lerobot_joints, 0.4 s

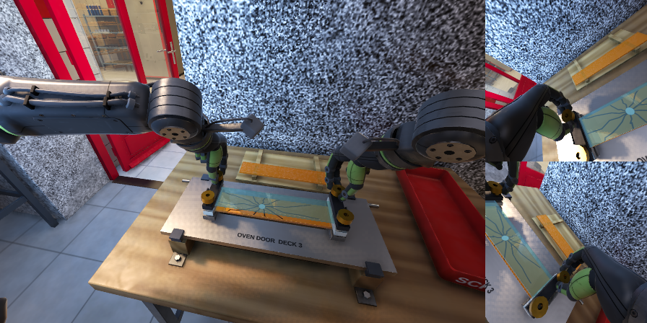R joints 131 48 -113 121 88 -60 55, 441 -130 133, 0 0 -100, 93 36 0, 18, tips 17 29 125, 24 63 126, 6 62 125, -10 40 59, -21 39 54. L joints 124 44 -103 122 80 -80 81, 441 139 132, -1 0 -100, -100 -5 1, 19, tips 14 -29 124, 23 -62 125, 6 -64 125, -10 -41 58, -21 -40 53. Torso joints 296. Base. Camera 107 17 430, 79 15 -59, 18 -98 0
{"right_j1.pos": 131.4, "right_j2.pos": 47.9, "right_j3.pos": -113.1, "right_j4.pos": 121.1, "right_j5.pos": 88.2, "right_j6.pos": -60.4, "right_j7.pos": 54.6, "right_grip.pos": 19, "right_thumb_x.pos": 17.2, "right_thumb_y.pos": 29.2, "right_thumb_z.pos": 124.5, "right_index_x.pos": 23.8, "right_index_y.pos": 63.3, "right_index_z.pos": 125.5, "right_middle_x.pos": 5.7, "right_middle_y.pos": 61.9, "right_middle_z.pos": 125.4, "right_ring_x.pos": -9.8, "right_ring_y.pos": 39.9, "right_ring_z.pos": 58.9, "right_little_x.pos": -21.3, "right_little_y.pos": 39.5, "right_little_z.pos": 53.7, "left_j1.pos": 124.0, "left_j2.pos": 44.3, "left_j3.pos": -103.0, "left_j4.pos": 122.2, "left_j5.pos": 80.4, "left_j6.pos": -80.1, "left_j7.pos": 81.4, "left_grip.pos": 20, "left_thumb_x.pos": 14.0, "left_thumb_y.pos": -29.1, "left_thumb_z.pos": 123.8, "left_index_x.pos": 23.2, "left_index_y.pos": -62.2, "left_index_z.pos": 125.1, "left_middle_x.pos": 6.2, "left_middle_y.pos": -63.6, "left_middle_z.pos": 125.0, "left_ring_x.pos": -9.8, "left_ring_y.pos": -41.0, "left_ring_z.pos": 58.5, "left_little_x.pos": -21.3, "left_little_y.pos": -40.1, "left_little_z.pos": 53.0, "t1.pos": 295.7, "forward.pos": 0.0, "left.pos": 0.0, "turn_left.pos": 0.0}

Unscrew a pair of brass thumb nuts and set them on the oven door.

{"right_j1.pos": 113.1, "right_j2.pos": 53.2, "right_j3.pos": -95.1, "right_j4.pos": 109.2, "right_j5.pos": 111.0, "right_j6.pos": -61.2, "right_j7.pos": -5.9, "right_grip.pos": 3, "right_thumb_x.pos": 16.8, "right_thumb_y.pos": 58.2, "right_thumb_z.pos": 113.5, "right_index_x.pos": 21.6, "right_index_y.pos": 48.6, "right_index_z.pos": 120.5, "right_middle_x.pos": 5.5, "right_middle_y.pos": 49.5, "right_middle_z.pos": 120.3, "right_ring_x.pos": -9.8, "right_ring_y.pos": 41.3, "right_ring_z.pos": 56.8, "right_little_x.pos": -21.2, "right_little_y.pos": 40.4, "right_little_z.pos": 52.0, "left_j1.pos": 128.2, "left_j2.pos": 28.2, "left_j3.pos": -109.2, "left_j4.pos": 112.7, "left_j5.pos": 90.2, "left_j6.pos": -98.2, "left_j7.pos": 120.8, "left_grip.pos": 4, "left_thumb_x.pos": 18.5, "left_thumb_y.pos": -55.4, "left_thumb_z.pos": 114.4, "left_index_x.pos": 21.5, "left_index_y.pos": -50.9, "left_index_z.pos": 121.2, "left_middle_x.pos": 5.8, "left_middle_y.pos": -50.8, "left_middle_z.pos": 119.1, "left_ring_x.pos": -9.8, "left_ring_y.pos": -42.0, "left_ring_z.pos": 56.3, "left_little_x.pos": -21.3, "left_little_y.pos": -41.0, "left_little_z.pos": 51.3, "t1.pos": 295.4, "forward.pos": 0.0, "left.pos": 0.0, "turn_left.pos": 0.0}
